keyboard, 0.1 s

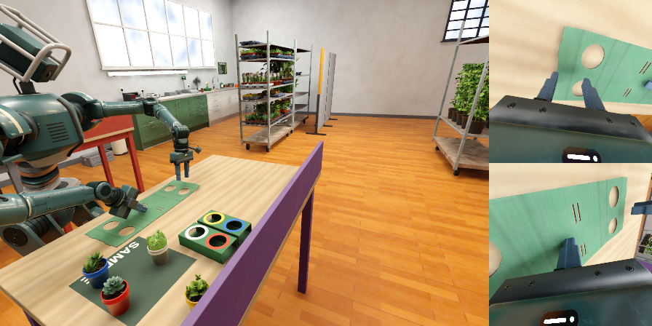R -420 485 791, 30 73 62, 32 -68 66, 0. L -312 448 1009, -6 99 -14, -44 -15 -89, 46. Base. Camera 501, -2 36 93, 100 4 0

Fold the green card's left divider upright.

L> f12 w1
